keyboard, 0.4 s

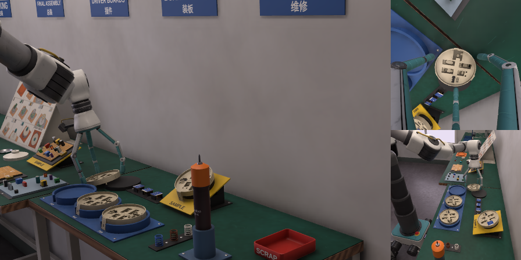R -321 532 1749, 20 98 -8, 65 -7 76, 124, tips 0 -68 199, 59 34 200, -59 34 200. Camera 1344, -1 23 97, 100 6 0

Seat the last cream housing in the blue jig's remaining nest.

> d1 s1
